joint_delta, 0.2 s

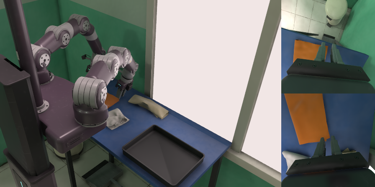R joints -29 84 6 46 27 45 94, 504 139 36, -11 30 -95, 99 11 -8, 21. L joints 16 77 -2 77 -31 35 -73, 485 384 35, -14 27 -95, 99 13 -11, 21. Torso joints 809. Base. Camera -444 -913 1041, 60 56 -58, 69 -72 1

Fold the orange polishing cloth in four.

R496456516539479470502501 L509475502521524478488501 B500500500
